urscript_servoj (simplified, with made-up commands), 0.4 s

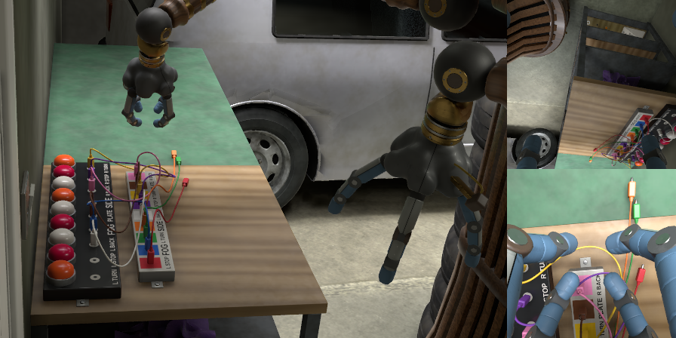R joints 54 96 -112 92 77 -84 -89, 706 -504 170, -2 -41 -91, -65 70 -30, 48, tips 0 -34 179, 34 0 179, 0 34 178, -34 0 179. L joints 99 97 -84 143 -74 78 102, 394 367 322, 5 -20 -98, 53 83 -15, 195, tips 0 110 179, 110 0 179, 0 -110 179, -110 0 179. Torso joints 451. Base. Camera 892 1336 885, -23 -88 -42, -97 21 10
right: servoj([0.9426, 1.6799, -1.9554, 1.6081, 1.3459, -1.4653, -1.5609])
right: rq_move(193)
right: set_thumb([0.000, -0.034, 0.179])
right: set_index([0.034, 0.000, 0.179])
right: set_middle([0.000, 0.034, 0.178])
right: set_ring([-0.034, 0.000, 0.179])
left: servoj([1.7205, 1.6942, -1.4637, 2.4984, -1.3001, 1.3571, 1.7831])
left: rq_move(0)
left: set_thumb([0.000, 0.110, 0.179])
left: set_index([0.110, 0.000, 0.179])
left: set_middle([0.000, -0.110, 0.179])
left: set_ring([-0.110, 0.000, 0.179])
set_torso([0.451])
set_base([0.000, 0.000, 0.0000])

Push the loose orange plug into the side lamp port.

right: servoj([0.9610, 1.6595, -2.1326, 1.7653, 1.1525, -1.4876, -1.3798])
right: set_index([0.033, 0.000, 0.179])
right: set_ring([-0.033, 0.000, 0.179])
left: servoj([1.7193, 1.6967, -1.4583, 2.4966, -1.2946, 1.3589, 1.7832])
set_torso([0.449])
set_base([0.000, 0.000, -0.0001])
